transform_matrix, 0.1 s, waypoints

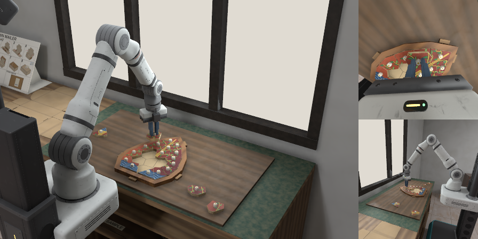R 578 33 837, 1 0 -100, 84 -54 1, 13. Base. Camera -787 -958 1849, 74 46 -49, 53 -85 0
matrix: 0.538 0.843 0.007 0.578 0.843 -0.538 0.002 0.033 0.006 0.005 -1.000 0.837; gripper: 0.013
base: 0.000 0.000 0.000

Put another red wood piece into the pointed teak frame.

matrix: 0.546 0.838 -0.002 0.516 0.838 -0.546 -0.004 0.013 -0.004 0.001 -1.000 0.819; gripper: 0.006
